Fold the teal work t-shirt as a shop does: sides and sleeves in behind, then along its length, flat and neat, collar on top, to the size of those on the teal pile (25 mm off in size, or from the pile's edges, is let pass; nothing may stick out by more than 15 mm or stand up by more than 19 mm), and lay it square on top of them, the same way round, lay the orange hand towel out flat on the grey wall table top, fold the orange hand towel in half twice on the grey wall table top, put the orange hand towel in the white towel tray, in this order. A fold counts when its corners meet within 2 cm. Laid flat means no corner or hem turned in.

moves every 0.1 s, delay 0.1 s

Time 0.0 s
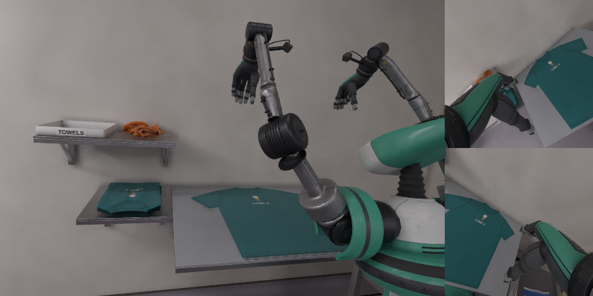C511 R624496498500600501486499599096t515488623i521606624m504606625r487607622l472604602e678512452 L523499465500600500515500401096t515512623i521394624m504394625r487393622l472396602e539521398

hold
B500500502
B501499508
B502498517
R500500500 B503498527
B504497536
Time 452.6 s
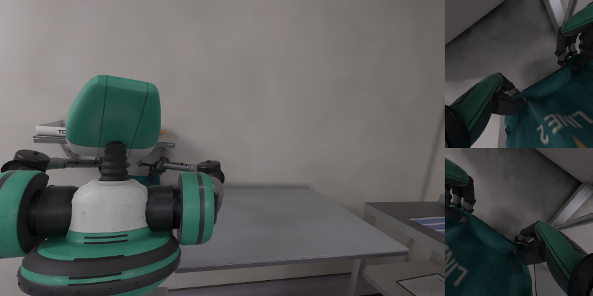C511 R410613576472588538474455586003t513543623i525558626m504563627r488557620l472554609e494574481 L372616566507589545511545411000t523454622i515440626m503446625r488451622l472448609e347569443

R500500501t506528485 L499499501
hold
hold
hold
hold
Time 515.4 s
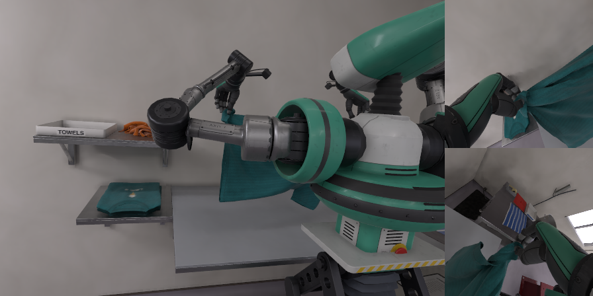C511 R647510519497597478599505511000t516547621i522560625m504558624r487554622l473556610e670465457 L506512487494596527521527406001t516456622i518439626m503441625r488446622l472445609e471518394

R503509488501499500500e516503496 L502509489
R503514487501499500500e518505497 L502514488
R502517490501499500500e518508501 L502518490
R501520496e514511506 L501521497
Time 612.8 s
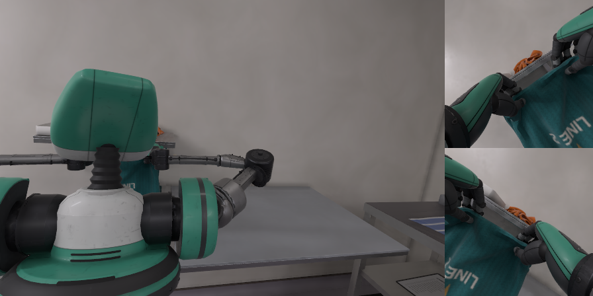C511 R425569498464568563474427563002t515545622i523561626m504562626r487559621l472556609e535553449 L391571490500568573508573432001t519456622i523439626m503441626r487448622l472446609e320557391

L500499499 B517500500
B516500500
B515500500
B514500500
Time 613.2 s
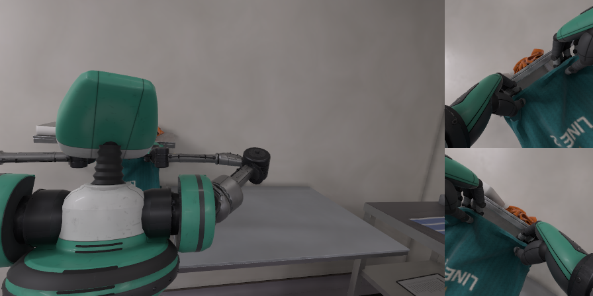C511 R423569505464568563474427563002t515545622i523561626m504562626r487559621l472556609e533553455 L389571496500568573508573432001t519456622i523439626m503441626r487448622l472446609e319557398

L500499499501500500500 B513500500
B511500500
B510500500
Li497522491 B508500500
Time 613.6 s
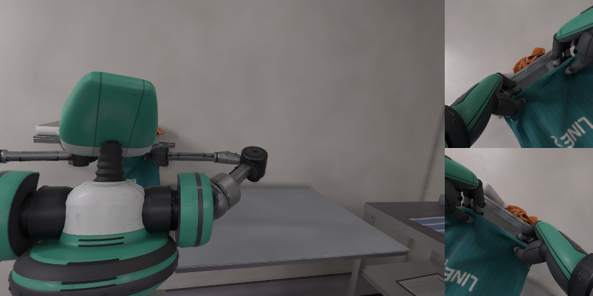C511 R422569510464568563474427563002t515545622i523561626m504562626r487559621l472556609e532553460 L388571501500568573508573432001t519456622i523439626m503441626r487448622l472446609e317558403

B507500500
B505500500
hold
B501500499
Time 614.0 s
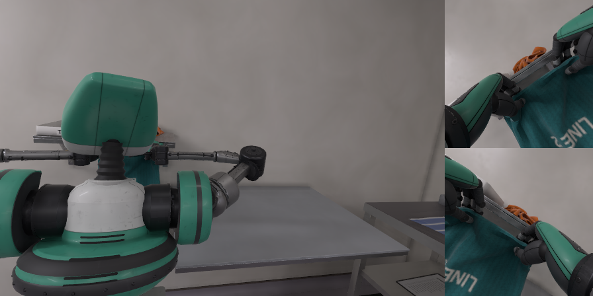C511 R421569512464568563474427563002t515545622i523561626m504562626r487559621l472556609e531553463 L387571504500568573508573432001t519456622i521439626m503441626r487448622l472446609e317558406

hold
hold
hold
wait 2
R500500501 L500500501
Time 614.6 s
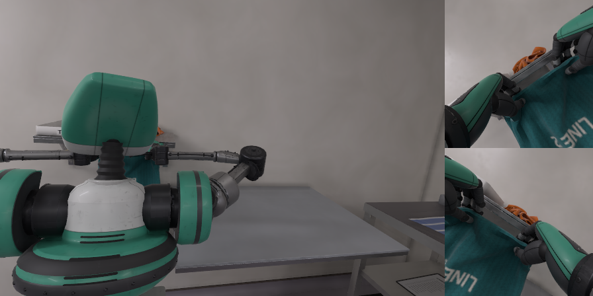C511 R422569512464568563474427563002t515545622i523561626m504562626r487559621l472556609e531553463 L387571504501568573508573432001t519456622i521439626m503441626r487448622l472446609e317558406

R499502503 L499502503499501500500
R498505506 L497506506500501500500
R497508509502500500500 L496508508501500500500
R496511512 L495511511502499500500
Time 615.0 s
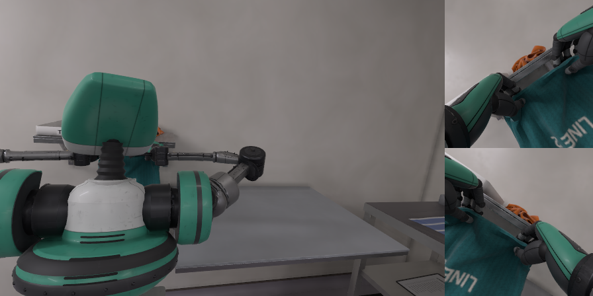C511 R421570514464568563474427563002t515545622i523561626m504562626r487559621l472556609e531554464 L387572505501568573507573432001t519456622i521439626m503441626r487448622l472446609e316558406

R496513515503500501500 L495513515502500500500
R496514517 L494514517502500500500
R495515519 L495515518
R495515519e493504506 L495514519
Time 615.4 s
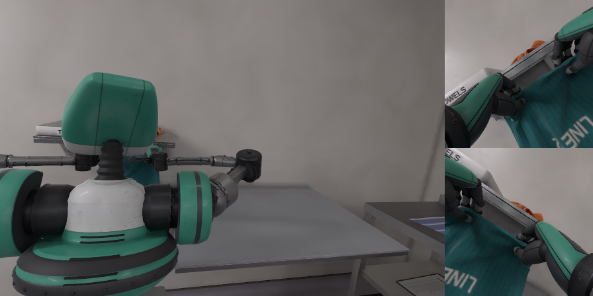C511 R419575520463566565474425561002t515545622i523561626m504562626r487559621l472556609e529557466 L384577511501566575507575434001t519456622i521439626m503441626r487448622l472446609e317562408

R495515520499500500500 L495514520499500500500e505503510
R496513520 L495513520e505500509
R496513520498500499500 L496513520498500500500e505502510
R496513519498500499500 L496513520498500500500e505503510
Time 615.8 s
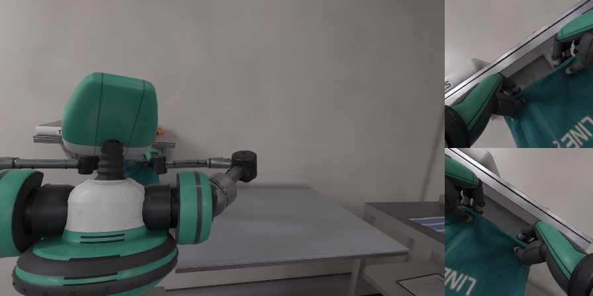C511 R417581529464567565474426562002t515545622i523561626m504562626r487559621l472556609e525559469 L382583520501567574507574433001t519456622i521439626m503441626r487448622l472446609e318563412

R495514519497500499500 L496513519497500499500
R496512519497500500500 L495511519497499499500
R496511518497500500500 L496512518497499500500
R496511517497500499500 L496512518497500500500
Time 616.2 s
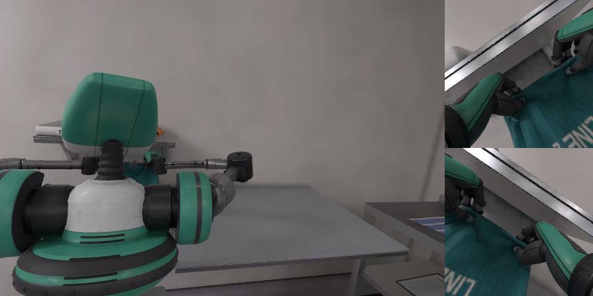C511 R415587536464570561473429565002t515545622i523561626m504562626r487559621l472556609e522561471 L380589527501571571509571430001t519456622i521439626m503441626r487448622l472446609e320564416

R496511517497500499500 L496512517496500499500
R496512517497500499500e489500505 L495511517496500499500
R496512518497501499500 L496511518497500500500
R496511517497501499500 L496511518497500500500
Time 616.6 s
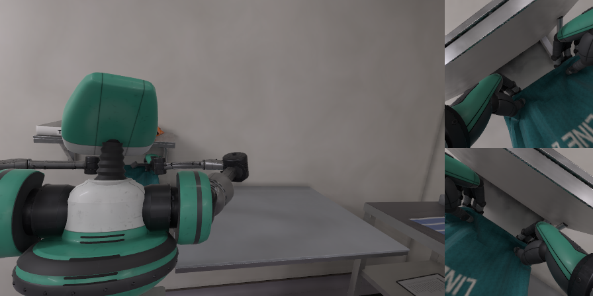C511 R413592544466574558472433569002t515545622i523561626m504562626r487559621l472556609e518562473 L378594535502574567509567426001t519456622i521439626m503441626r487448622l472446609e323566420

R496511517496500499500 L496512517496500499500
R496511517496500499500 L496511517496500499500e509499511
R496511517496500499500 L496511517496500499500e509497510
R496512517497500499500 L496511517497500499500
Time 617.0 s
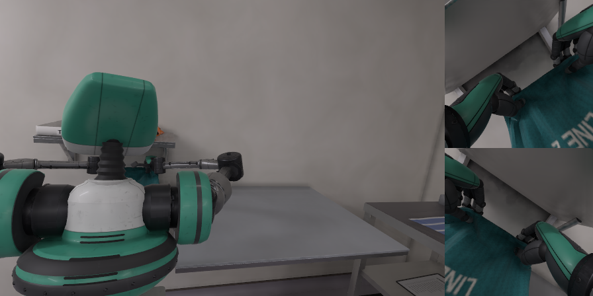C511 R411597550467578554471438572002t515545622i523561626m504562626r487559621l472556609e513562475 L376599542502578563510562422001t519456622i521439626m503441626r487448622l472446609e326566425

R497510517497500499500 L496511517496499500500
R497512517496500498500 L497512517496500500500
R496511517496500499500e485499504 L496511517496500499500
R496512517496500499500 L495512517496500499500
